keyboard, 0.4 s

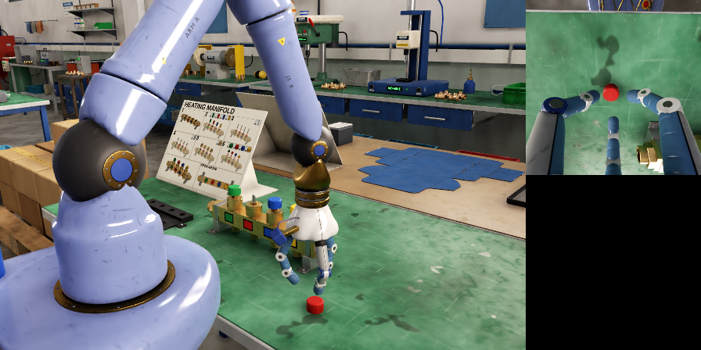R 78 441 763, 0 100 0, -28 0 96, 45, tips 0 -31 147, 27 15 146, -26 15 146. Base. Camera 506, -1 30 95, 100 3 0

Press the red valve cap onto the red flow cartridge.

> d1 f6 x3 thumb 0 3 0 index -1 -1 0 middle 1 -1 0
